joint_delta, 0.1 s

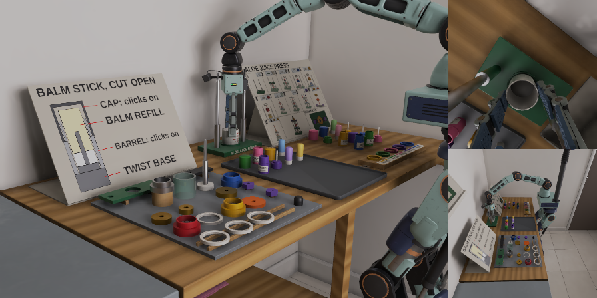R joints -13 67 13 55 -14 58 -25, 655 211 72, 0 0 -100, 77 -64 0, 57. Torso joints 384. Base. Camera -434 1435 441, 65 -71 -26, -74 -68 1

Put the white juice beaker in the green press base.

R500500500501500499500512
